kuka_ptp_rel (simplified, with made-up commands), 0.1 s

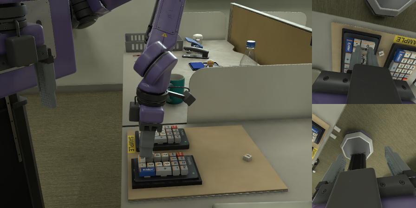R joints 151 47 47 124 -26 -92 85, 387 -175 270, 0 0 -100, 0 -100 0, 94. L joints 119 28 45 113 -50 -61 -59, 414 99 71, -9 -8 -99, -64 76 0, 16. Torso joints 690. Base. Camera 794 -404 466, -52 75 -40, 82 57 -1

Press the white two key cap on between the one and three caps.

L: PTP_REL {A1 -0.53, A2 -0.32, A3 -0.17, A4 -0.29, A5 -0.49, A6 0.50, A7 -0.02}
L: GRIP(14.6)
